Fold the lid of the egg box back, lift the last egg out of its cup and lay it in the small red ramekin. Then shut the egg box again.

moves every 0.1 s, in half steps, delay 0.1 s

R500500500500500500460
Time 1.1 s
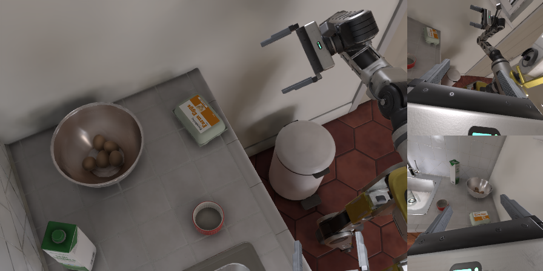C563 R537746416410535475461459582110e590784473 L557745315510527596591458503110e598783245

R495508503500500498460
R488520509497500497460
R477536517496498493476
R468550523496496491500
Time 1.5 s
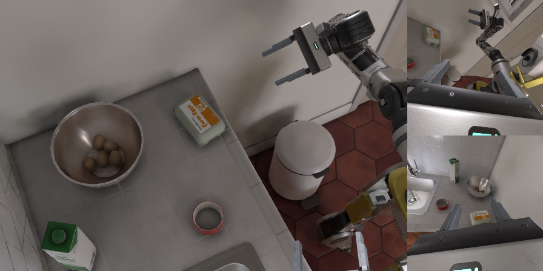C563 R535749418411537474460461583051e590787472 L557745315510527596591458503110e598783245

R461564527493496489500
R457576530493496485500
R456584532492496483500
R458586532493498485500
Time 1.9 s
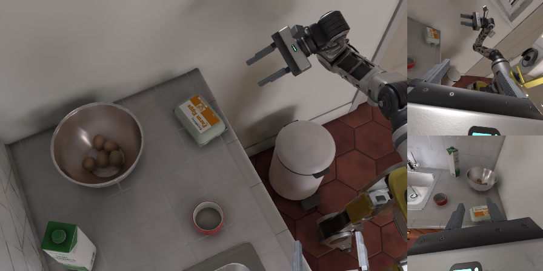C563 R526764424416544469453469583050e592803466 L557745315510527596591458503110e598783245

R461588527493498485500
R464590524493496485500
R467592526493496485500
R469592525492496483500
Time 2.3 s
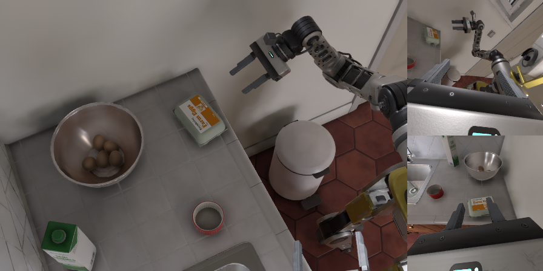C563 R517784430422551463448480583050e598815459 L557745315510527596591458503110e598783245

R470592523492496483500
R472592521492496483500
R475584518493496485500
R479572515493498487500
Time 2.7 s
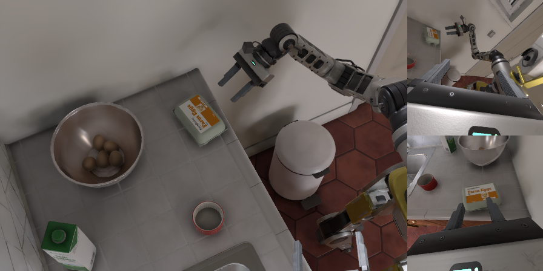C563 R511804435431558457443492582050e602820456 L557745315510527596591458503110e598783245

R484554512493498489500
R490536508496498493500
R495520505
R498508502500500498500
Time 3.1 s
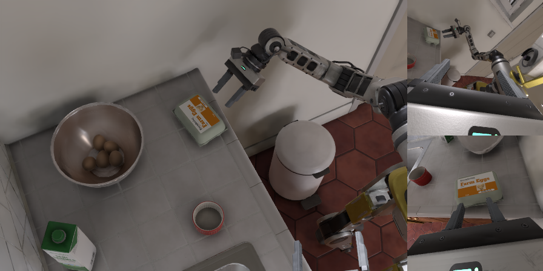C563 R508815437436561454441500581050e603821455 L557745315510527596591458503110e598783245

hold
R498500500
hold
hold
R500502500500500500497
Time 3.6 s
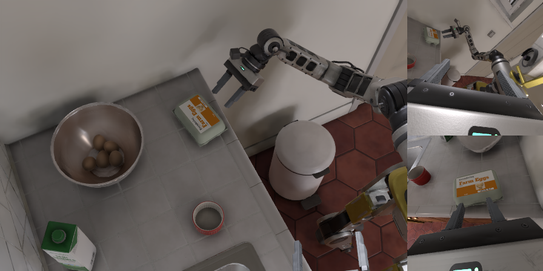C563 R507816438436562454441500581050e602821455 L557745315510527596591458503110e598783245

R498514500500500500496
R494528499
R492542500500502500500e504516483
R490548500e506518480
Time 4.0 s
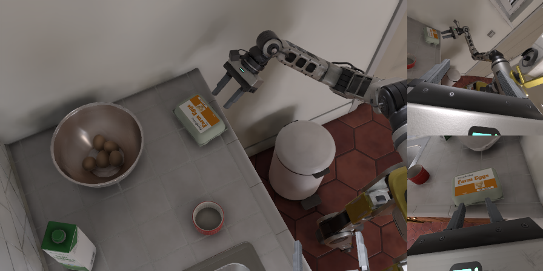C563 R507819438436562454441500581046e603822454 L557745315510527596591458503110e598783245

R489540498
R489528498
R489518494
R488512492
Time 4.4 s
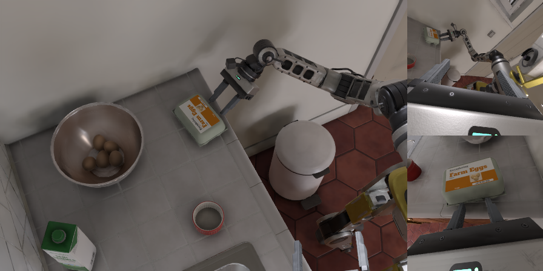C563 R505828437436562454442500581046e604825451 L557745315510527596591458503110e598783245

hold
R500502498
R500502500500500500497
hold
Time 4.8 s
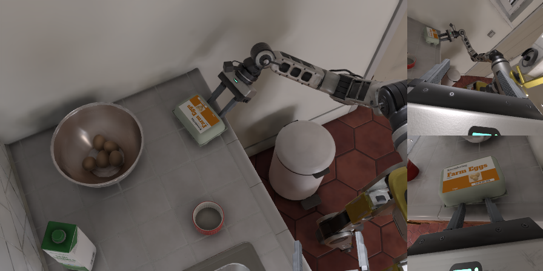C563 R503829436436561454442500581046e603825450 L557745315510527596591458503110e598783245

R500500500500500500497
hold
R500500500500500500497
hold
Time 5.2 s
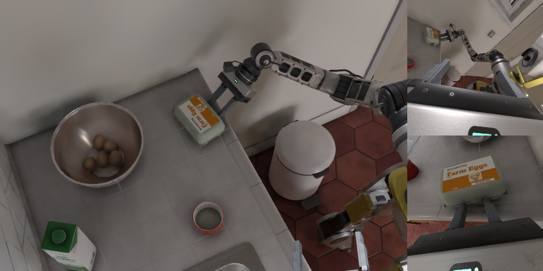C563 R503830436436561454442500581040e603825450 L557745315510527596591458503110e598783245

R500500500500500500497
hold
R500498500502500498500
R500486500507500492496
R500474500511500485508
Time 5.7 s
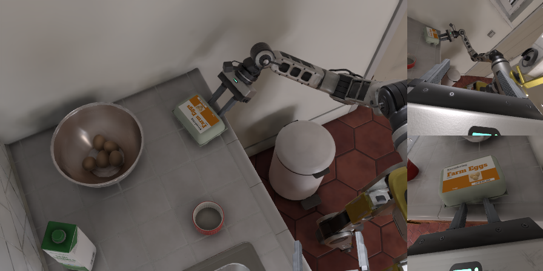C563 R503829436437563455442500581038e603825450 L557745315510527596591458503110e598783245

R498468498516500478500
R495468497519500473500
R495470497520500471500
R495470495520500471500e438444518
